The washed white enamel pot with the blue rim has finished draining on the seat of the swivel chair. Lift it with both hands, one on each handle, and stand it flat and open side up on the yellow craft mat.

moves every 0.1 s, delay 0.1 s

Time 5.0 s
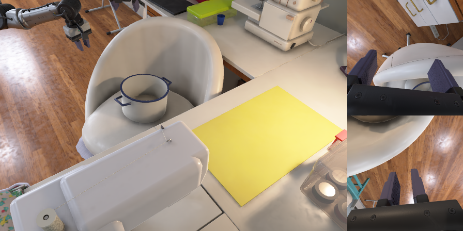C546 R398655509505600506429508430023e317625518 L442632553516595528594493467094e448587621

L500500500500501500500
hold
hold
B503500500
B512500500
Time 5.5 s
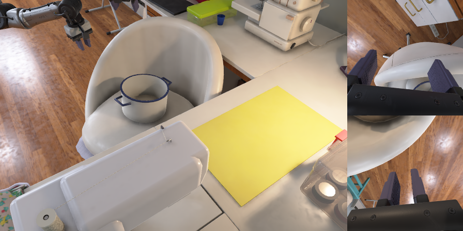C546 R398655509505600506429508430023e317625518 L442632553517595528594493466094e448587621

R501500499 B523499500
B535499499
B546499499
B555499499
B561499499
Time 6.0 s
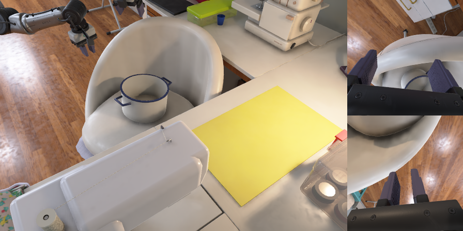C546 R407656495505600506429508430023e324625507 L451632540517595528594493466094e456587609

B566499499
B568499499
B568499499
B566499498
B561499498
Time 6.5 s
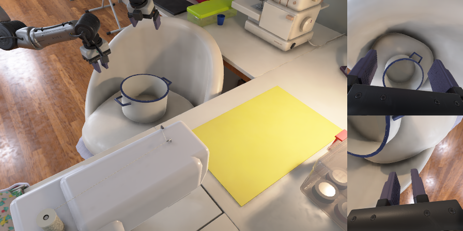C546 R429655463505600506429508430023e347625473 L473631507517595527594493466094e479587575

B555499499
B547500500
B537500500
B526499499
B514500499
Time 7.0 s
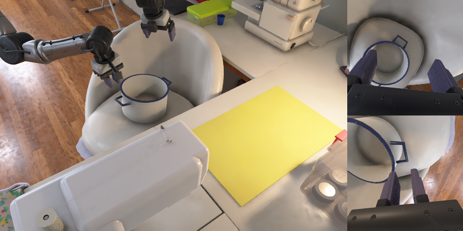C546 R442655443505600506429508430023e360625454 L486631487517595527594493466094e492587555

hold
hold
hold
hold
hold
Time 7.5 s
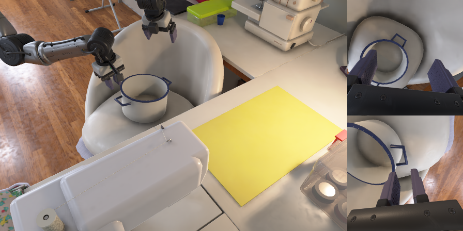C546 R441656443505600506429508430023e360625454 L486632487517595528594493465094e493587555

hold
hold
hold
hold
hold
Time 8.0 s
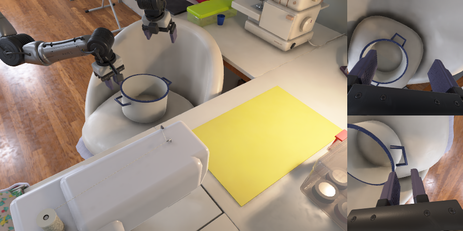C546 R442656443505600506429508430023e360625454 L486632487517595527594493465094e493587555

R500503501 L498508499501503500500e500499496
R500506501 L496518497503507500500e500498492
R500510501 L494528496504511500500e498503489
R500511501 L494534496504513499500
R500513502500499500500 L495541497505514499500
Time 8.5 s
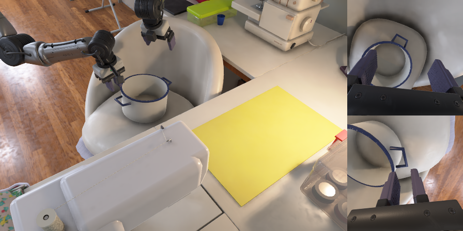C546 R442658443505600506429508430023e360625454 L484640486520593529589495455094e493587552

R500513503 L497545499505514500500
R501512502 L499547501505514500500
R501511502 L502546504504512499500
R501510501 L505542506503510499500
R500508501 L507537508503508500500
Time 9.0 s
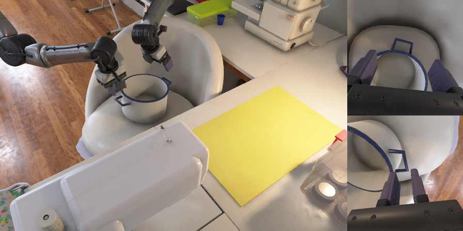C546 R442665444505600506429508430023e360626455 L484663486529590532576499435094e489596547

R500505501 L507529507502506500500
R500503500 L506521506501504500500
L504511504
L502504502
R501500500
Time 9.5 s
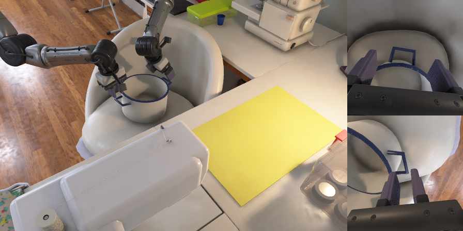C546 R442667444505600506429508430023e360626456 L487675489531590532570501429094e486600548

hold
Le502496498
Le505490494
L500500499e507485490
Le507483489
Le506482488
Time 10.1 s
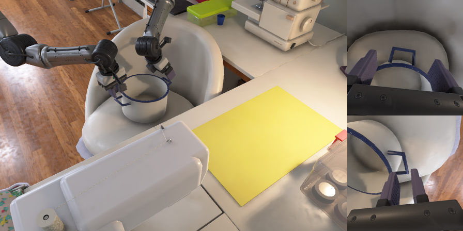C546 R442667445505600506429508430023e360627456 L487675489531590532571501429094e489595544

Le505482486
Le505481487
Le504484490
hold
hold
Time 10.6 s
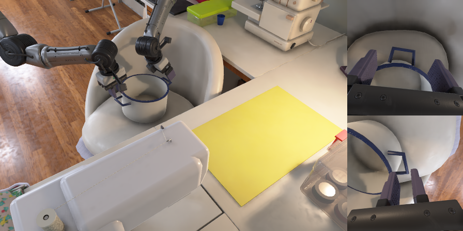C546 R442667444505600506429508430023e360626456 L487675489531590532571501429094e491587539

hold
R499509501500499500500 L502508504500500499500
R499519501 L506516507
R499527502 L508524510
R501529502 L509526510
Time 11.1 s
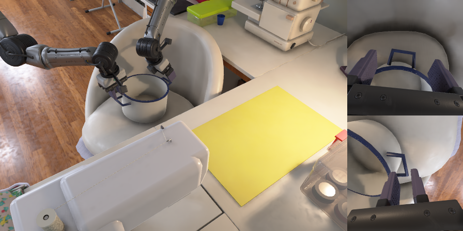C546 R442671445505600506430508429023e359627457 L488678490532589532571500429094e491589539

R502527501 L508524509
R501522501 L507519507
R500516501 L505514505
R500511501 L504510503
R501506500
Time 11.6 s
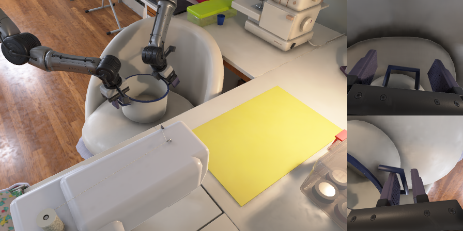C546 R442683445505600506430508429023e361627459 L492689495531589532571500429094e488594540

hold
hold
hold
R499500500500500499477 L500500500500499500460
L500500500500499500460
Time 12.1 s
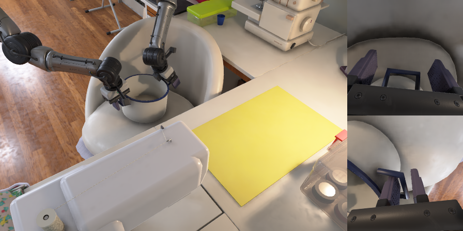C546 R443685445505600506430508429023e361627459 L492691495531589532571500429094e488595540

R500500500500500500500 L499501500500500500460
hold
L500500500
L501499500500500500460
L500500500500500500460
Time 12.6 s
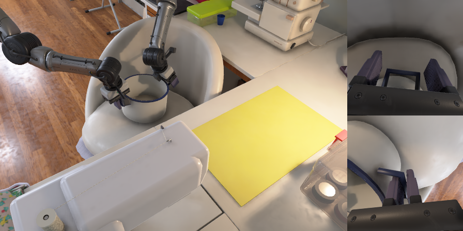C546 R443685445505600506430508429010e361627459 L492691495532589532571500429074e488595540

L500500500500500500460
L500500500500500500490
L500500500500500500490
R499499500 L500499499500500500490
R499493500500500500500 L500493499
R499485501500501500500 L502485498500501499500
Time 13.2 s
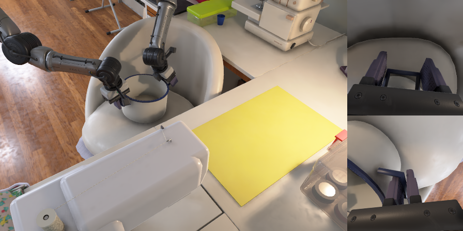C546 R443684446505600506429508430009e361627459 L492691495532589532571500429063e488595540

R501475501500503499500 L506474496500503499500
R502468502501504499500 L510466494500505499500e510478505
R502461503501507499500 L514458490500507499500e511473504
R504459504501510498500 L519455485500509498500
R507460506501513497500 L525454480501512498500
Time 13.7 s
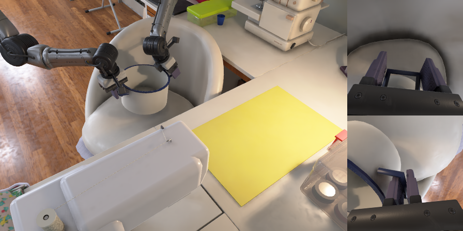C546 R443667447508600506422510438009e359628459 L498672491537588529562499422063e493583543

R510462507501514497500e506495497 L530456476501514498500
R513463507501515497500e508490489 L532456474501515497500
R516464505501515497500e510485485 L532457472501515497500
R517464504502514497500e513482485 L532457471501514498500
R519463504502514497500e515479484 L531457471501513498500
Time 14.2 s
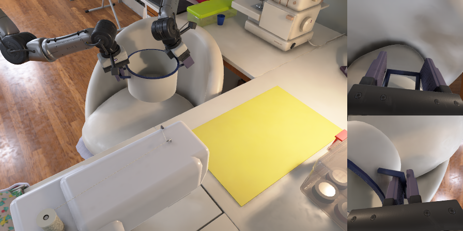C546 R449649450514599505409515461009e364623455 L514650478547586519539499408063e496571541

R521462505501513497500e517476484 L531456472501513497500
R521462504501513497500e518473485 L529456473501513497500
R521464504501512498500e517471485 L526458474501512498500
R519467503501510498500e516471486 L523463476501510498500
R517473502500508498500e513474488 L518469480500508499500
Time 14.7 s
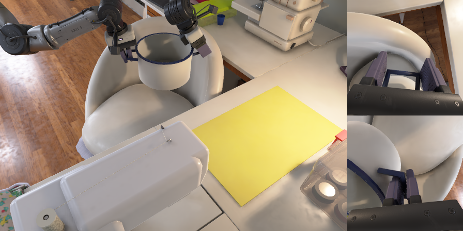C546 R458632453518598504404518481010e371612448 L528630466554584510519500402063e496563538

R514478502500507498500e511478491 L514475484500506499500
R510484502500505499500e508483494 L510481488500505499500
R507488501500503499500e505487495 L507487491500503500500
R504493500 L503492495500501500500
hold
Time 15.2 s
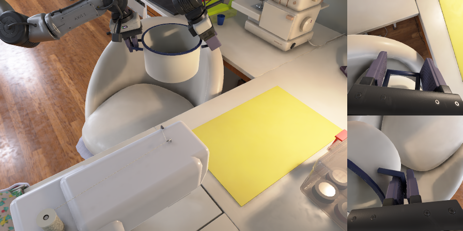C546 R464623453520598502403521491009e376601444 L534620460556583505509500400063e496558535

R501498501500500500500
hold
R501499500
hold
B506500500
B516499500
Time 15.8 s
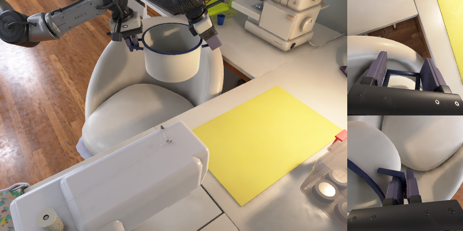C546 R464623454521598502403521491009e377601443 L534620460556583505508500400063e496558534

B528499500
B539500500
B549500500
B557499501
B563499501
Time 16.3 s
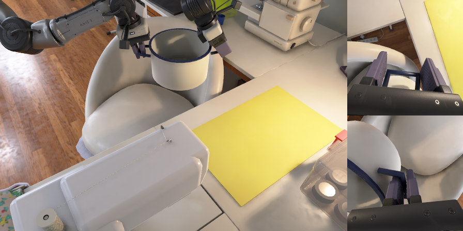C546 R474623439521598502403521491009e389601426 L544620445556582505508500400063e508558517

B567500500
B569500500
B568499500
B565499501
B561499500
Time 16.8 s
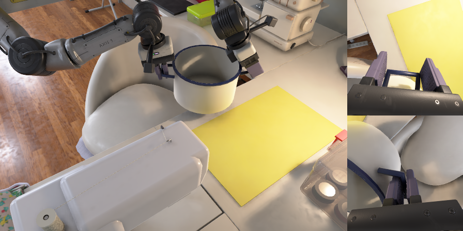C546 R492623412521598502403521491009e405601402 L563619419556582505509500400063e524558494

L499500501 B555499500
B546500500
B536500501
B525499500
B514500500
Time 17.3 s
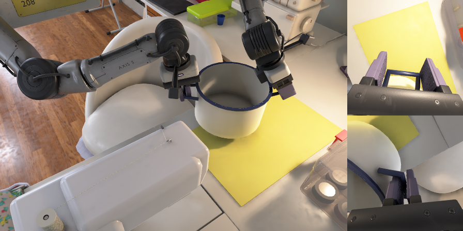C546 R509622389521598502403521491009e421601378 L579619395556582505509500400063e540558470

hold
hold
hold
hold
hold
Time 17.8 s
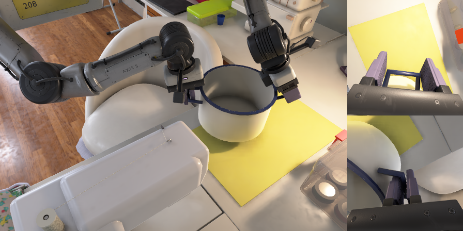C546 R509623388520598502403520491009e422601378 L580620394556583505509500400063e541558469

hold
hold
hold
hold
hold
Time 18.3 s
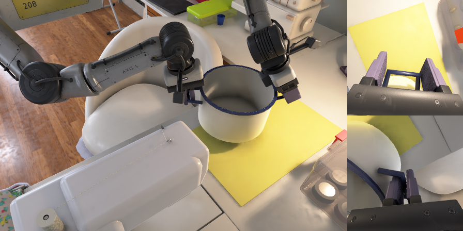C546 R509623387520598502403520491009e422601377 L580620394556583505509500400063e541558469

R510499495e506489499 L510499495500500500500
R521500490e514477500 L521499490
R533500484e523469508 L532500484
R536502482e527467517 L536503482
R528509487e523474519 L528510486
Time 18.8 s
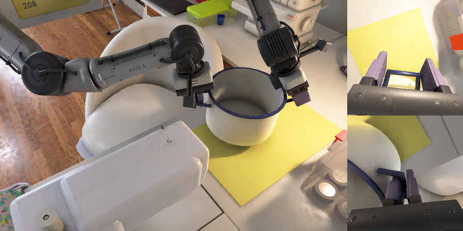C546 R517623384520598502403520491010e427593379 L587620390556583505509500400063e540560464

R517515492500500499500e514482513 L517515491
R507516496e506492506 L506517496
R502513498e503498502 L502514499
R501509499e500501499 L501509500
R501505500e500500499 L501505500
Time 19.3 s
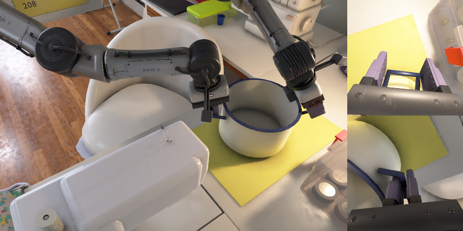C546 R525630380520598503403520491010e434585385 L596627386556583505509500400062e536565454

Re500499499 L500501499501500500500
hold
R501499499
hold
hold
hold
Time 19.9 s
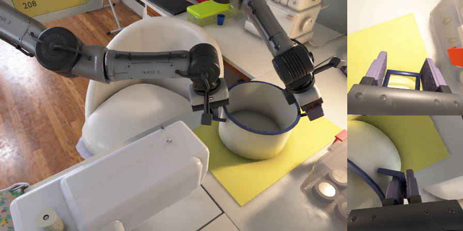C546 R525632380521598503403521491009e434584385 L596629386556582505509500400062e536566454

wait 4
L500499500
R502500500e501496499 L500501500
R502502500e501496499 L500502500
R501503499e501498499 L500503500
R500499500 L500499500500500500500
L499499500501500500500
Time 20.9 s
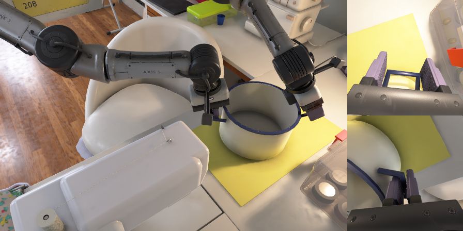C546 R526632380521598502403521491009e435583385 L596629386556582505509500400062e536566454

hold
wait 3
R500499500500500500513 L500499500501500500532
R501500500 L499500500
hold
hold
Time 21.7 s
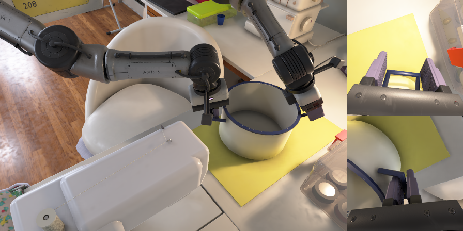C546 R526632380521598503403521491018e435583385 L596629386557582505509500400062e536566454

hold
hold
hold
hold
hold
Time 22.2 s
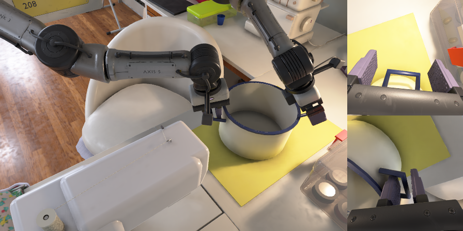C546 R526632380521598503403521491022e435583385 L596629386557582506509501400094e535566454

R498494500 L497495500
R496484499 L491486499
R495471499 L486475499
R493460498 L481465498
R488454503 L477459501
